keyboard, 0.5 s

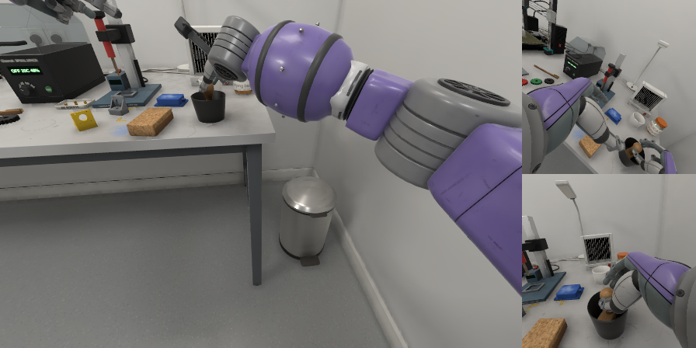R -131 143 562, -58 69 43, 31 -30 90, 28, tips 16 25 124, 25 67 125, 6 69 126, -10 43 56. L -265 0 440, 53 55 65, 79 -3 -62, 57, tips 15 3 125, 15 -96 126, 6 -43 74, -10 -40 65. Camera 234, 0 60 80, 100 0 0

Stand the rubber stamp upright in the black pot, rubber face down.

R> d37 r74 s29 z22 thumb -1 -10 0 index -1 10 0 middle 0 8 0 ring 0 -1 9
